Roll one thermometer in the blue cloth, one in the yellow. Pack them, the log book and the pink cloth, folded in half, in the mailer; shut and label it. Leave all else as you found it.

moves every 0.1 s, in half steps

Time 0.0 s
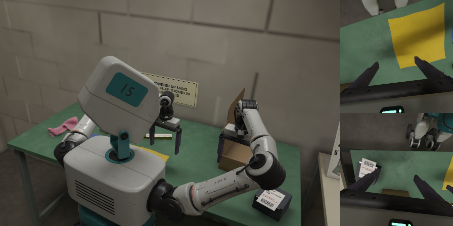C529 R573682473500600500413500549128e569624398 L501704531500600500413500549128e428648543

hold
L495498504500498500500
L488498509500494500494
L477494519500490500500
L466490530500484500488
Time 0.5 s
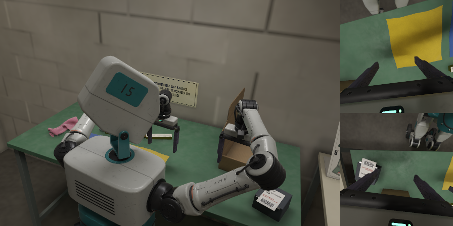C529 R573682473500600500413500549128e569624398 L498703535500600500410500544128e425648544

L451486540500478500500
L437484549500472500481
L431482556500470500500
L428480559500468500493
L427480562501466502500
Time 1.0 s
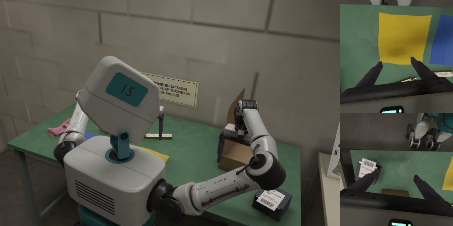C529 R573682473500600500413500549128e569625398 L482699547501600500402501521102e408648546

L427480562499466503494e438494495
L427480562501468502500
L426478560500468500493
L426480560500468500500e446492488
L427480562501466502493e453482483
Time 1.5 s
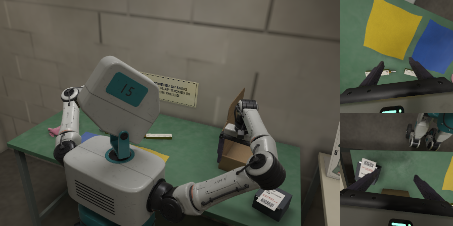C529 R573682473500600500413500549128e569624398 L460693566500600500401500486082e392648544

L428480559501466502500e461490487
L428480559501468502494e465496487
L428480559501468502500e472492487
L430480558500468500496e476492488
L438482551502472499500e482492492
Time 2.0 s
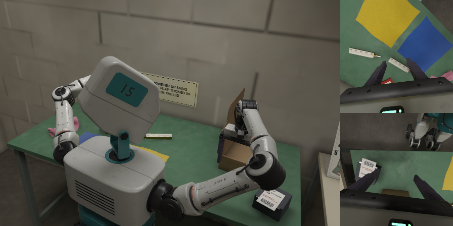C529 R573682473500600500413500549128e569625398 L440687582501600499410500457072e383645541

L448486543503478501500e490494495
L463490531501484502500
L475494520501488502500
L487498511
L495498504500498500497
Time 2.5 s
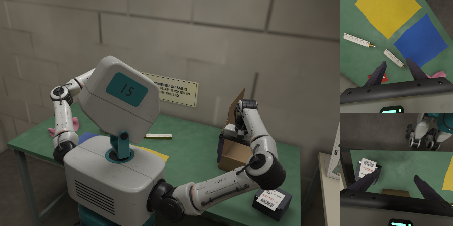C529 R573682473500600500413500549128e569624398 L432685588500600500415500447072e381645540

L498500501500500500497
hold
hold
hold
L501504502500496500500
L501510504500492500500
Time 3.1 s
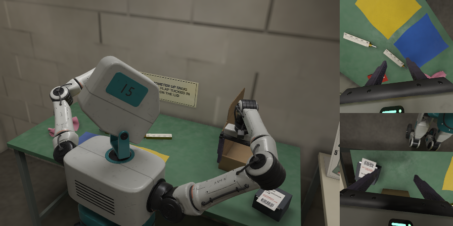C529 R573682473500600500413500549128e569624398 L432686588500600500416500446069e381645540

L500520506500488500500
L497528510500482500497
L497536514500476500500
L497542516500472500500
L497548516500468500500
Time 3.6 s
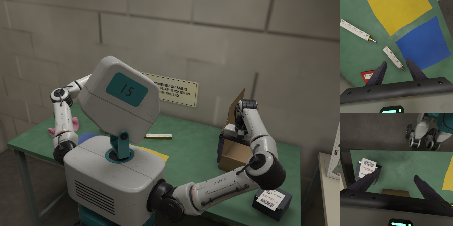C529 R573682473500600500413500549128e569624398 L432693590500600500426500433069e380648541

L497548516500468500500
L498548518502468499497
L498548518502468499496
L497548516500468500500
L496548517500468500500
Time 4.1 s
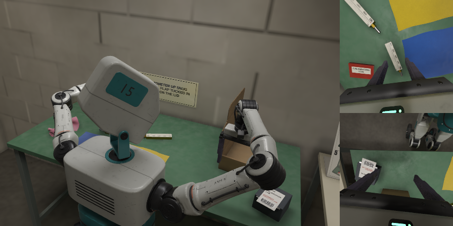C529 R573682473500600500413500549128e569624398 L431707595500600500453500412062e380653542

L497546516500474500500e501508502
L498546511500478500500
L501544508502484499500
L500544504502490499500
L499540503
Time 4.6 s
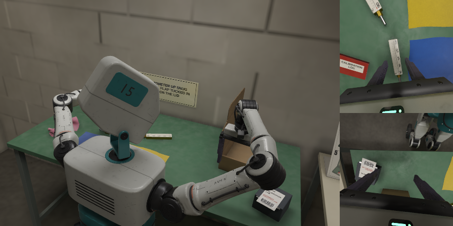C529 R573682473500600500413500549128e569624398 L431720598500600500470500405062e380656543

L501536502
L500532500
L500526500
L500518500
L500510500
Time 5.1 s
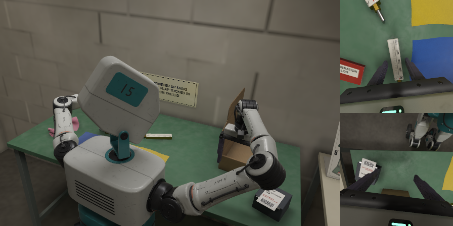C529 R573682473500600500413500549128e569624398 L431728598500600500470500405062e379660544

L500504500
hold
hold
L500500500500500500497
hold
hold
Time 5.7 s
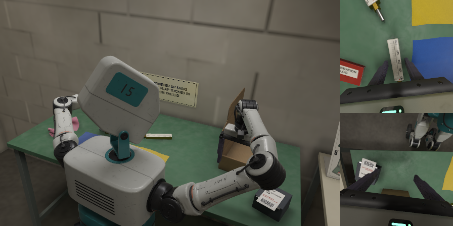C529 R573682473500600500413500549128e569624398 L431729598500600500470500405059e379660544

L500500500500500500497
hold
L500500500500500500497
hold
L500500500500500500497
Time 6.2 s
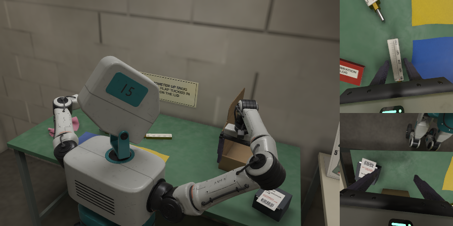C529 R573682473500600500413500549128e569624398 L431729598500600500470500405053e379660544

hold
L500500500500500500497
hold
L500500500500500500497
hold
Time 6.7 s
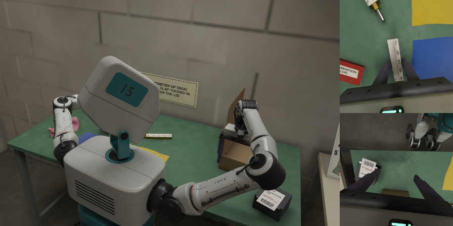C529 R573682473500600500413500549128e569624398 L431729598500600500470500405044e379660544

L500500500500500500497
hold
L500500500500500500497
hold
L500500500500500500497
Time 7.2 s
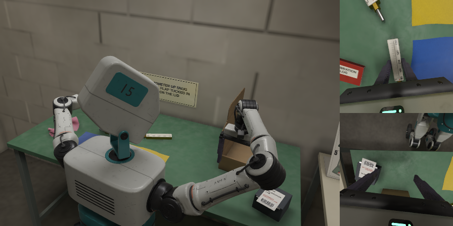C529 R573682473500600500413500549128e569624398 L431729598500600500470500405035e379660544

hold
L500500500500500500497
hold
L500500500500500500497
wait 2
L500494500
L499488498
L499480498
L496472495
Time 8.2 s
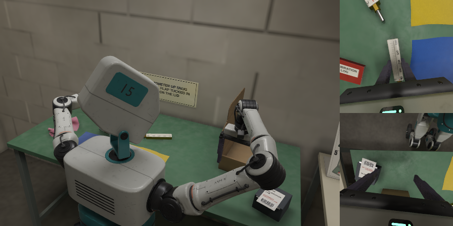C529 R573682473500600500413500549128e569624398 L430727598500600500470500405034e379659544

L491468488
L486468480498502501500
L479474467500504500500
L470480456500504500500
L462488446500506500500
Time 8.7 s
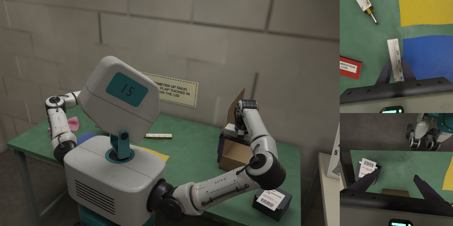C529 R573682473500600500413500549128e569624398 L426720591500600501468501405034e371658539

L458494439498506501500
L456498433497506499500
L454498434497506499500
L458502439498506501500
L462506446498506501500
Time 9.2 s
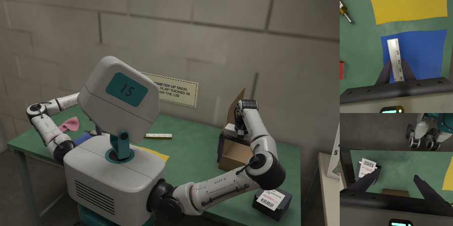C529 R573682473500600500413500549128e569624398 L415719576500600501463501407034e354664529

L471512457498504501500
L477516468498504501500
L486520480
L493524488
L498522494
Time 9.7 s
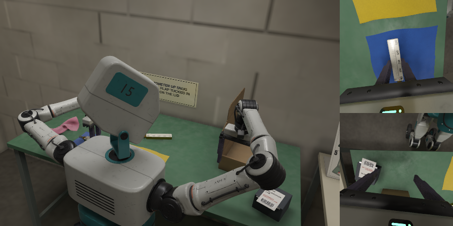C529 R573682473500600500413500549128e569624398 L409725566500600500460500408034e348669523

L499518496
L499512498
L498508501
L500502500
hold
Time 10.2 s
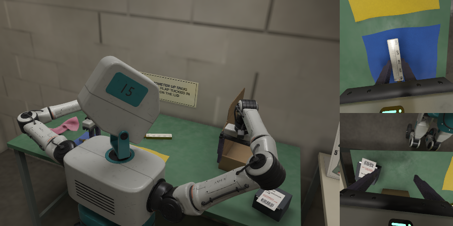C529 R573682473500600500413500549128e569624398 L408728566500600500460500408034e348670522

hold
L500498500
L500500500500500500516
hold
hold
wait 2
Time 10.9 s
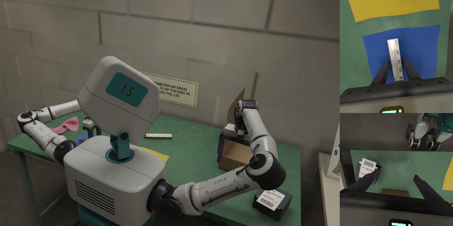C529 R573682473500600500413500549128e569624398 L408728566500600500460500408050e348670522

hold
L500494500
L500488500
L498480501
L497472503
L493466511
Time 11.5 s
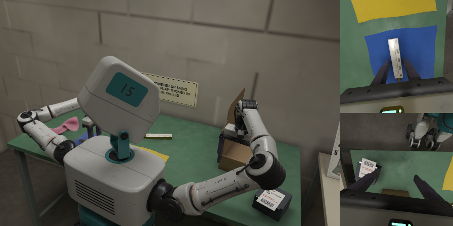C529 R573682473500600500413500549128e569624398 L408724566500600500460500408050e348669523

L487464518501500502497e508482505
L479464529501500504500
L472464540502500506500
L465470549503500507500
L460476558503500507497
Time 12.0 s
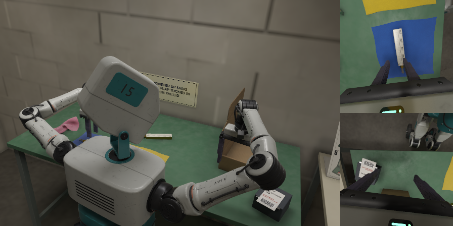C529 R573682473500600500413500549128e569625398 L402714575497600501460500408047e350665525

L460478558503500507500
L462478557505500507497
L467480549504500505500
L472486540504500505500
L481490529
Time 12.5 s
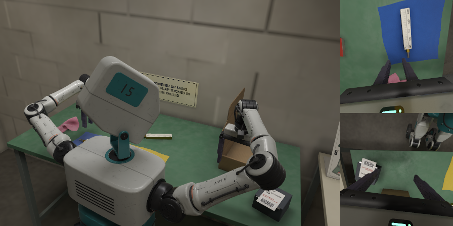C529 R573682473500600500413500549128e569625398 L392709589492600503460500408041e355662529

L487494518501500504500
L495496508
hold
L500500500
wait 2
R500500500500502500500
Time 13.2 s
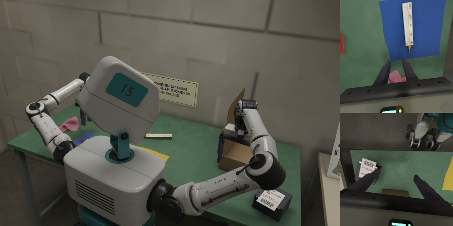C529 R573682473500600500413500549128e569625398 L390708591490599504460499408041e356661529

R500500496501506502500
R503498490503510503500
R504498488506516504500
R505498485507522506500
R504498481505528509500
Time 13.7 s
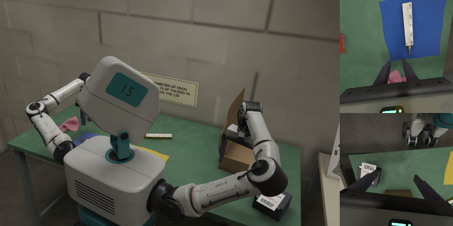C529 R574682471498600503418496558128e570627394 L390708591490599504460500408041e356661529

R503500480506532511500
R502500478509536514500
R498502477508540516500e503530456
R494504479508542521500e503532458
R491506482508544522500
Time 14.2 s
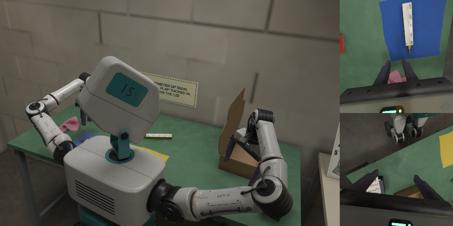C529 R574682465486598515448480583128e572635383 L390708591490599504460500408041e356661529

R487510483508544527500
R481510488506544532500
R473510495503544535500
R466510500501542538500
R460508507498540539500
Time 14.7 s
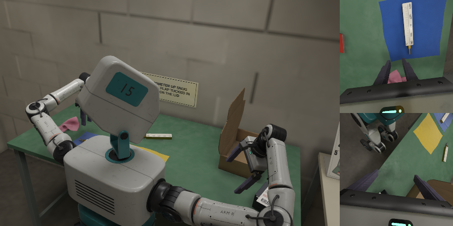C529 R569684462469591529490467594128e576653374 L390708591490599504460499408041e356661529

R451506512495534543500e517566500
R442502517493530543500e525578514
R437498520488526543500e527576526
R429492522483520541500e525568538
R423490523481516539500e528562551
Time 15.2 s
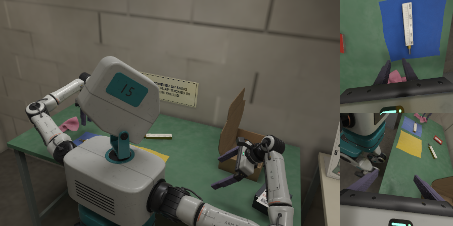C529 R552684467443574535532481593128e582672379 L390708591490599504460500408041e356661529

R419484522477510534500e526552563 Le499498498
R417484518476504528500e525538572
R422484519477500519500e523526577
R431490522482496509500e519510572
R443496524489492500500e513490570
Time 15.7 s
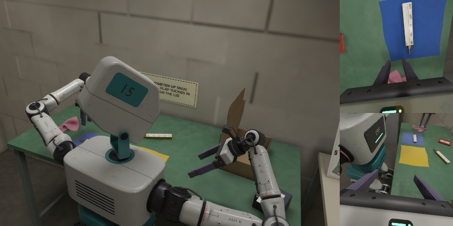C529 R530681472429567522536508593128e588681399 L390708591490599504460499408041e356661529

R450500525495490491500e511484564
R453504522498490488500e507478564
R455506521496490484500e506466560
R458508518496490482500e500458558 Le500500500
R461510517497492480500e496452553
